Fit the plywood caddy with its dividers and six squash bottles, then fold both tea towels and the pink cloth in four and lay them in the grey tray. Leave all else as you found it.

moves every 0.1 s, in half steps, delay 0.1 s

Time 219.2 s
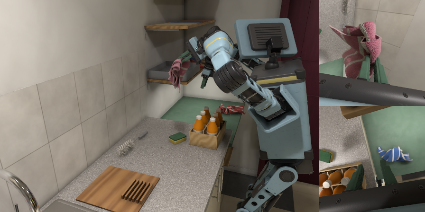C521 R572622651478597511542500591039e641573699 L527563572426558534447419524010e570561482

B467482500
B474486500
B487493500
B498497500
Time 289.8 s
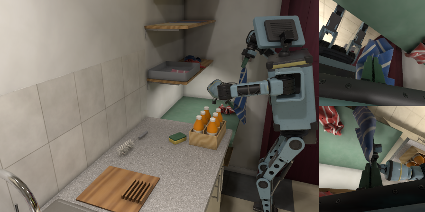C521 R650603704464593495513499401002e696565778 L638677697565576505491501600002e599619617

R500512513499534493500e495488491 L486474480499478511500
R500516513498534491500e496494495 L487476477496480511500
R501518514498532491500e497496497 L488476476494482512500
R501518514496532493500e497496497 L487474475493482513500
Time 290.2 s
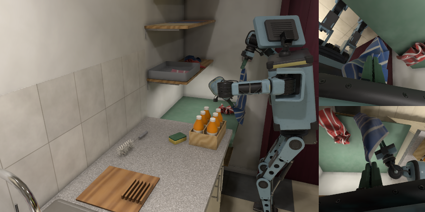C521 R650606707469595503488499401002e695563776 L636672693557581514476501597002e597611609

R501518514496532493500e497500500 L487476472493480513500
R501520514497532490500e494502499 L489478470492480512500
R502514512498532491500e497494497 L486470473493482513500
R503518513498534491500 L487474472493482513500
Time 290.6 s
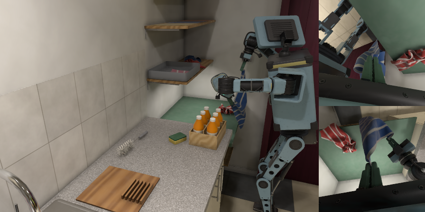C521 R650610710477597507465498406002e695563776 L633666687546587517462503592002e596602602

R503518513496532493500 L489476470494482512500
R502518512496532493500 L489474470494482512500
R500518513496532493500 L487474472493480513500
R502518512498532491500 L487474472493480513500
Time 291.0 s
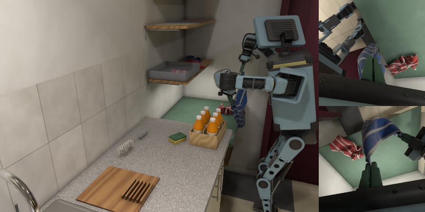C521 R651614713484598509443499418002e694564776 L630661680535592518449502586002e597595595

R504518512496534493500 L486474470493482513500
R503518510496534495500e504498502 L488474469492482512500
R502518509497532497500e504496502 L489474470492482512500
R504518507499532498500e501498502 L490476469490482513500
